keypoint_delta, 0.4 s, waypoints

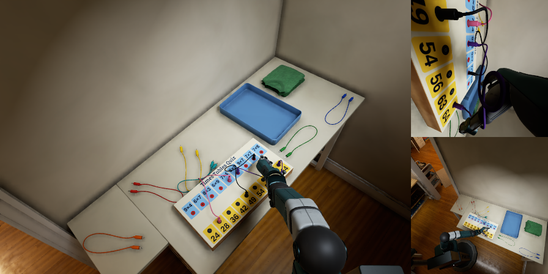R 206 980 590, 53 61 59, -72 -4 69, 68, tips 16 -9 123, 16 104 124, 6 44 75. Base. Camera 1098, -6 79 61, 100 8 0

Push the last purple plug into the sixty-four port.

R487483483495499509498499499t500502500i500502499m500500500 B500500500
